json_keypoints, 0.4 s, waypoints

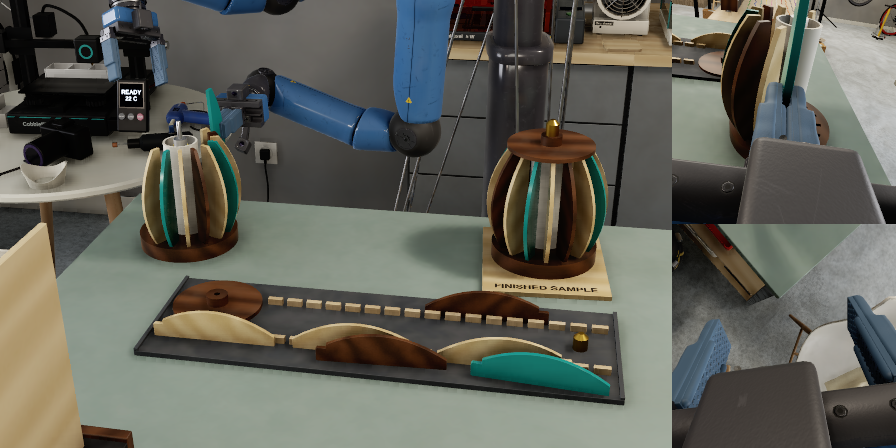R 599 199 1071, -17 50 -85, 61 73 31, 94. L 430 318 1012, 21 98 -2, 98 -21 -3, 5. Base. Camera 117 1900 1593, 6 -90 -43, -100 -6 -2
{"right": {"points": [619.8, 138.1, 1173.0, 564.3, 157.2, 1053.8, 634.4, 240.0, 1089.0]}, "left": {"points": [404.9, 200.4, 1014.2, 441.8, 315.2, 1011.7, 417.6, 320.3, 1012.6]}, "base": [0.0, 0.0, 0.000]}

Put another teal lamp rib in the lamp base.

{"right": {"points": [619.4, 138.7, 1173.1, 563.9, 157.8, 1053.9, 634.0, 240.5, 1089.1]}, "left": {"points": [427.2, 237.2, 992.5, 460.6, 352.9, 992.7, 440.9, 356.8, 992.8]}, "base": [0.0, -0.1, 0.000]}
